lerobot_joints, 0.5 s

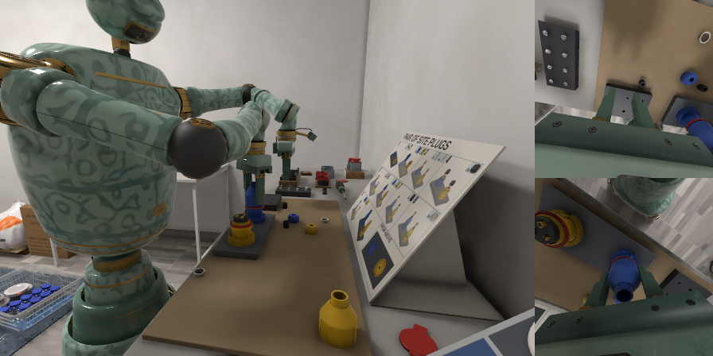R joints 82 2 -80 97 117 -126 -89, 402 63 92, 0 0 -100, -70 71 0, 49. L joints 116 54 -116 112 120 -89 81, 467 269 111, 0 0 -100, 0 -100 0, 30. Torso joints 271. Camera 572 -614 303, -19 96 -22, 98 19 -1
{"right_j1.pos": 82.1, "right_j2.pos": 1.7, "right_j3.pos": -80.5, "right_j4.pos": 96.7, "right_j5.pos": 116.8, "right_j6.pos": -125.7, "right_j7.pos": -88.7, "right_grip.pos": 45, "left_j1.pos": 116.4, "left_j2.pos": 54.4, "left_j3.pos": -116.0, "left_j4.pos": 112.2, "left_j5.pos": 119.9, "left_j6.pos": -88.9, "left_j7.pos": 81.4, "left_grip.pos": 27, "t1.pos": 271.0}

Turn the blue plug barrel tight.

{"right_j1.pos": 90.6, "right_j2.pos": 2.5, "right_j3.pos": -89.1, "right_j4.pos": 96.9, "right_j5.pos": 117.0, "right_j6.pos": -112.2, "right_j7.pos": -26.4, "right_grip.pos": 36, "left_j1.pos": 116.5, "left_j2.pos": 54.4, "left_j3.pos": -116.0, "left_j4.pos": 112.2, "left_j5.pos": 119.9, "left_j6.pos": -89.0, "left_j7.pos": 81.4, "left_grip.pos": 27, "t1.pos": 270.5}
